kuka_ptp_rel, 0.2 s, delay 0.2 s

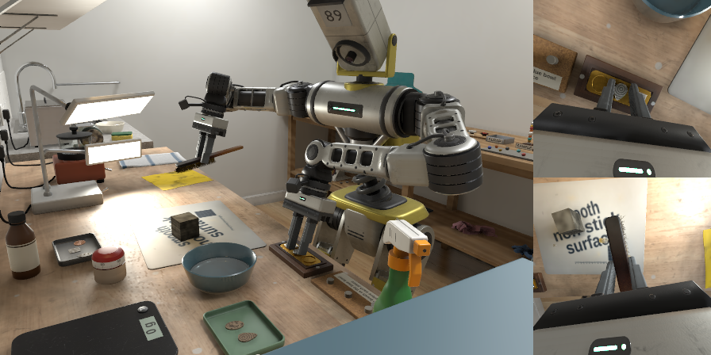R joints 77 75 -63 132 -98 94 57, 374 -283 1039, 29 -1 -96, -3 -100 1, 24. L joints 82 40 -99 130 -124 85 95, 369 112 914, 34 1 -94, 1 -100 0, 26. Torso joints 430. Base. Camera 944 734 1324, -59 -75 -29, -79 62 0

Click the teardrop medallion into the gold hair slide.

R: GRIP(0.0)
L: PTP_REL {A1 0.04, A2 0.02, A3 0.07, A4 0.05, A5 0.07, A6 0.06, A7 -0.01}
L: GRIP(25.9)
